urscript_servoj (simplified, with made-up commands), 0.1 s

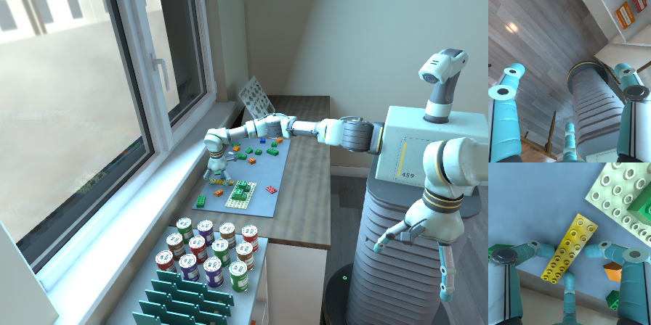R joints 112 114 -114 54 -124 98 80, 53 -811 17, -1 0 -100, 98 22 -1, 50, tips 0 -33 134, 29 16 135, -29 16 135. L joints 118 6 -99 72 -100 115 -63, 511 -16 319, 0 0 -100, 0 -100 0, 142, tips 0 82 147, 71 -41 147, -71 -41 147. Torso joints 313. Base. Camera 1050 -119 841, -75 -42 -51, -45 89 -7
right: servoj([1.9468, 1.9897, -1.9969, 0.9477, -2.1694, 1.7039, 1.4011])
right: rq_move(165)
right: set_thumb([0.000, -0.033, 0.134])
right: set_index([0.029, 0.016, 0.135])
right: set_middle([-0.029, 0.016, 0.135])
left: servoj([2.0619, 0.1074, -1.7248, 1.2576, -1.7401, 2.0003, -1.1049])
left: rq_move(0)
left: set_thumb([0.000, 0.082, 0.147])
left: set_index([0.071, -0.041, 0.147])
left: set_middle([-0.071, -0.041, 0.147])
set_torso([0.313])
set_base([0.000, 0.000, 0.0000])

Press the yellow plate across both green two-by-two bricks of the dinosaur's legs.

right: servoj([1.9919, 1.9950, -2.0145, 0.9414, -2.2013, 1.7122, 1.3927])
right: rq_move(181)
right: set_thumb([0.000, -0.028, 0.131])
right: set_index([0.024, 0.014, 0.133])
right: set_middle([-0.024, 0.013, 0.133])
set_base([0.000, 0.000, 0.0002])
